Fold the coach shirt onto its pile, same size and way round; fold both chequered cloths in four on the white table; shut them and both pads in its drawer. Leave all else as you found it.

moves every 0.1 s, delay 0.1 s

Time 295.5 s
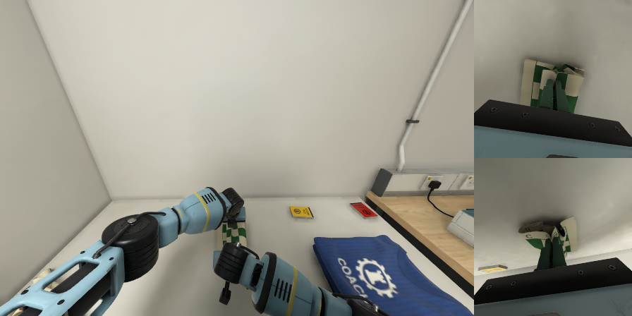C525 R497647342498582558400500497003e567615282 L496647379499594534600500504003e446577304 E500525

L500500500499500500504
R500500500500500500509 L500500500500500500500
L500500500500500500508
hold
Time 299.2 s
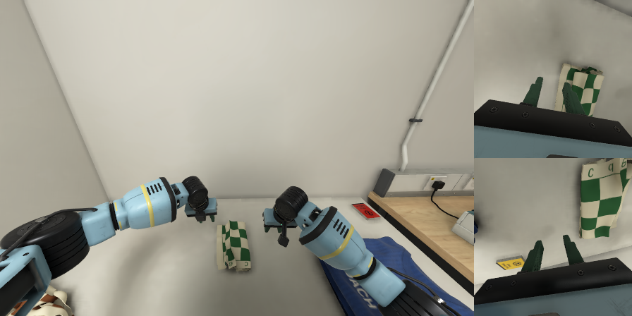C525 R536632357491593534400491497040e588606284 L470632369507595532600491504040e411573298 E500525

R500515502e493537504 L499514502502500500500e493540506
R500510502502500500500e492533506 L500509502e494535506
R500502502502500500500e491526507 L500501502502500500500e496527505
R500496502502500500500e493513504 L500495502502500500500e499513502
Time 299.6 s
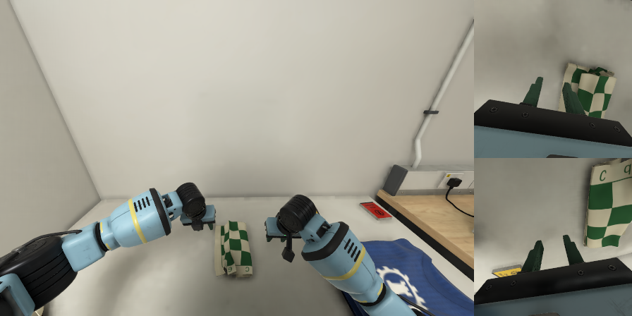C525 R536629346490593536400491497040e586611275 L470629359507594532600491503040e407580291 E500525

R500495501
hold
hold
hold
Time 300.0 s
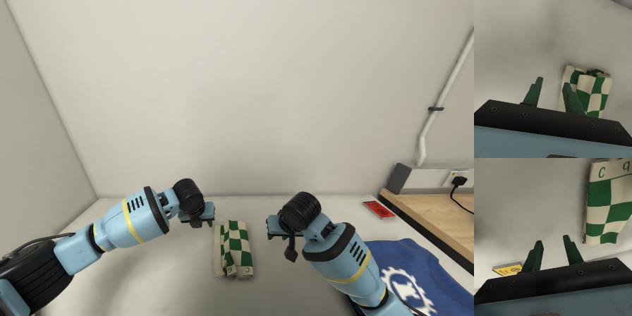C525 R536624345490592537400491497040e584612274 L470624358507594534600491503040e407581289 E500525

hold
R500500501500498499500 L501501500499497499500
R500500502499495499500 L501501500498495499500
R500500503499491499500 L502501501497492498500
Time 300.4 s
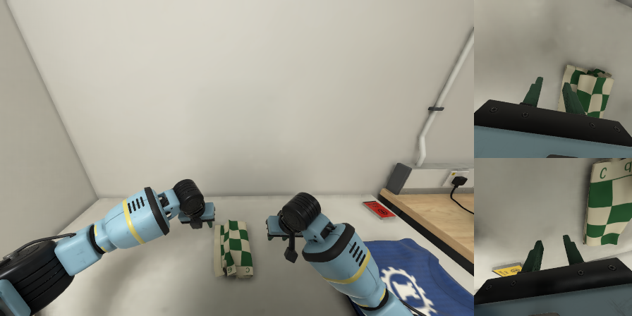C525 R536625345490592537400492495040e584611274 L471625358507594534599490506040e408581290 E500525

R500500503499489498500 L502502502496489496500
R501498504500487497500 L503502502495486495500
R501498505500484497500 L503502502494484495500
R501498506499483498500 L504502502494483494500
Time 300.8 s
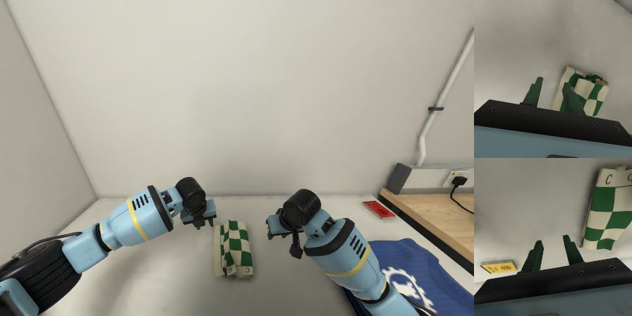C525 R536624347487593534403495477040e586608276 L471625359507596529596486524040e411582291 E500525

R501498506499483498500 L504502502494482494500
R501498505499483497500 L503501502494482494500
R500498505499484497500 L504501502494483494500
R501498505499484497500 L503501503494483494500
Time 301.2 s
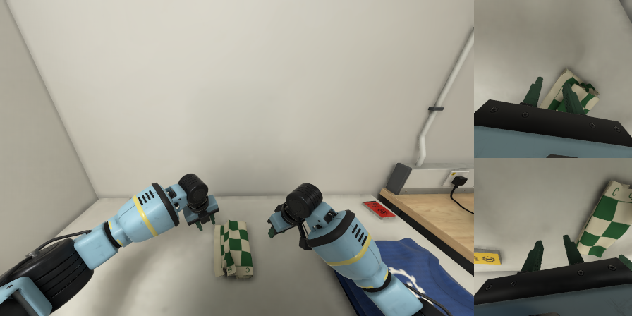C525 R537623349483594529412498453040e588604279 L473626360509597522585481550040e415582292 E500525

R501498505499484497500 L504501503494483495500
R501498505499483497500 L504501502494483495500
R501498505499483497500 L504501502494483494500
R502498505499483497500 L503502503494483494500
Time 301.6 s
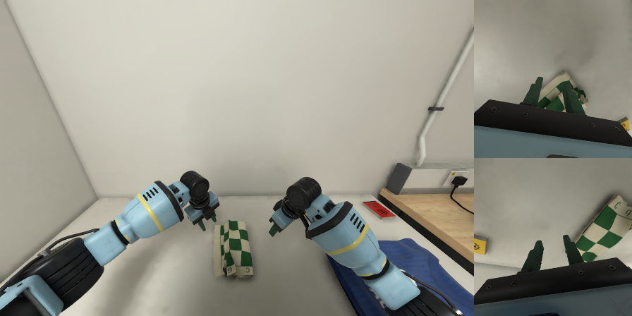C525 R537622351480595524424500436040e588601281 L475626361512598516570480569040e419583293 E500525

R502498505500484497500 L504501503494483494500
R502498505500484497500 L505501502494483494500
R502497505499483497500 L504501502494483495500
R501498505499483498500 L504502503494483495500
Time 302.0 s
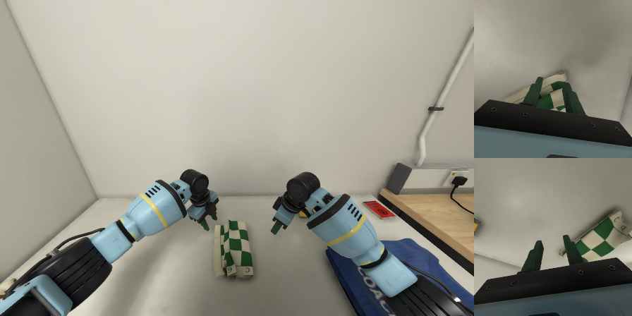C525 R538621354479596517445503417040e588595285 L476627362518598510545483588040e423583293 E500525

R501498506499484498500 L505502503494483495500
R502499507499483499500 L505505502494485496500
R501499507499481500500 L506508502494486497500
R501501507498481501500 L507510502494487498500
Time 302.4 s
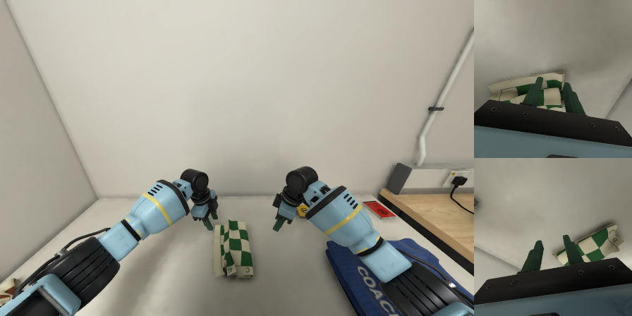C525 R538621356478597510468502405040e586591288 L479628363522597506522489597040e427584294 E500525

R502500507498482501500 L506509502495487498500
R502500506499484501500 L505508502495488498500
R501500505500486500500 L504507501495490498500
R501500504500489500500 L504504501497493499500
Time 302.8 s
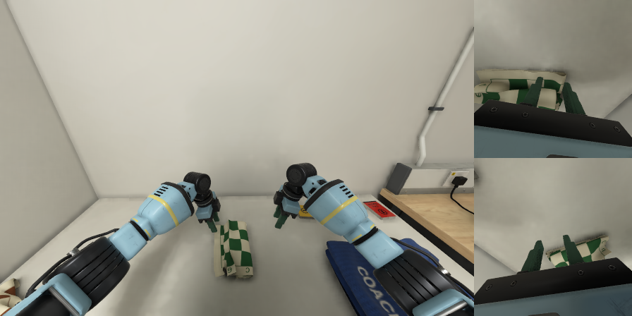C525 R539621359475597502491500400040e584587291 L481632364524597502505497600040e431584294 E500525

R501500503499492500500 L503503501498494500500
L502502501
R500500501500499500500
hold
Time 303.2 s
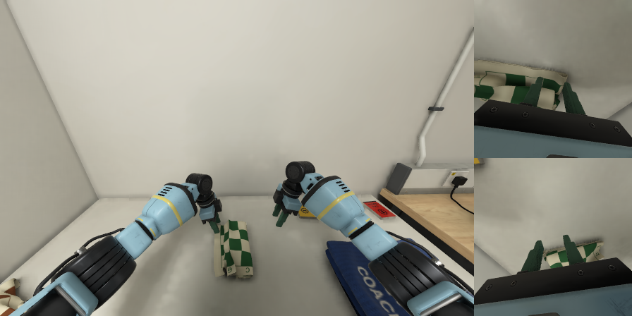C525 R539621360474597498503499400040e582584292 L482633364525597501497500600040e434583294 E500525

hold
L499501501
L499502501500500499500
L500504502
L500505503
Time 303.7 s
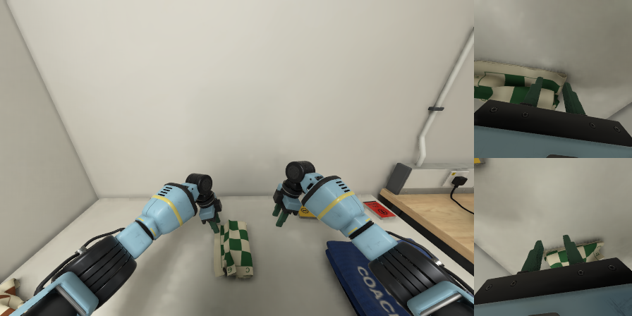C525 R539621360474597499503499400040e582584292 L482633364526597501497500600040e434583294 E500525

L500505503
L500506503
L500506504
L500505504
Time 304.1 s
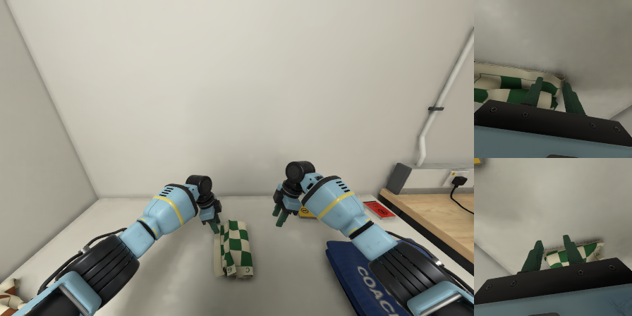C525 R539621360474597499503499400040e582584292 L482636366526597501497500600040e436583295 E500525

L500503503
L500502501
L500501501
hold
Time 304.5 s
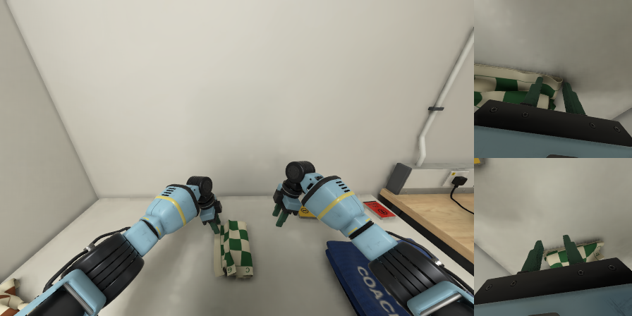C525 R539621360474597499503499400040e582584292 L482637367526597501497500600040e438582295 E500525

L500500500
L500500500500500499500
hold
hold
